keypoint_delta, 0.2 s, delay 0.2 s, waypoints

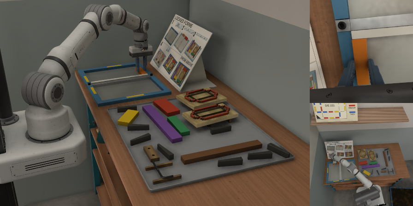R -74 662 1793, 0 100 0, -93 0 -37, 26. Base. Camera 692, 0 43 90, 100 1 0

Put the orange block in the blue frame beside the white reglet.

R501500499535501516464501487 B500500500
